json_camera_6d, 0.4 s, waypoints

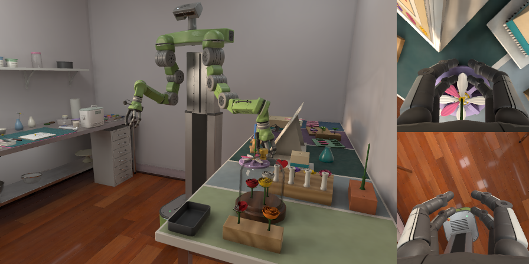R -428 -47 1670, -21 97 -10, -70 -8 71, 31, tips 18 -24 146, 18 23 147, -18 23 147, -18 -23 147. L 343 118 1314, 17 94 29, 37 21 -91, 17, tips 18 16 146, 18 -16 147, -18 -16 147, -18 16 147. Base. Camera 437, 1 -98 -22
{"right": {"position": [-0.428, -0.047, 1.670], "rotation": [-0.682, -0.220, -0.698, -0.699, -0.084, 0.710], "gripper": 0.031, "thumb": [0.018, -0.024, 0.146], "index": [0.018, 0.023, 0.147], "middle": [-0.018, 0.023, 0.147], "ring": [-0.018, -0.023, 0.147]}, "left": {"position": [0.343, 0.118, 1.314], "rotation": [0.913, -0.265, 0.311, 0.369, 0.209, -0.906], "gripper": 0.017, "thumb": [0.018, 0.016, 0.146], "index": [0.018, -0.016, 0.147], "middle": [-0.018, -0.016, 0.147], "ring": [-0.018, 0.016, 0.147]}, "base": [0.000, 0.000, 0.000]}

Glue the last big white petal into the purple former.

{"right": {"position": [-0.428, -0.047, 1.671], "rotation": [-0.682, -0.219, -0.698, -0.699, -0.084, 0.710], "gripper": 0.032, "thumb": [0.018, -0.024, 0.146], "index": [0.018, 0.024, 0.147], "middle": [-0.018, 0.024, 0.147], "ring": [-0.018, -0.024, 0.147]}, "left": {"position": [0.343, 0.118, 1.314], "rotation": [0.913, -0.264, 0.311, 0.368, 0.208, -0.906], "gripper": 0.027, "thumb": [0.018, 0.021, 0.146], "index": [0.018, -0.021, 0.147], "middle": [-0.018, -0.011, 0.142], "ring": [-0.018, 0.010, 0.143]}, "base": [0.000, 0.000, 0.000]}
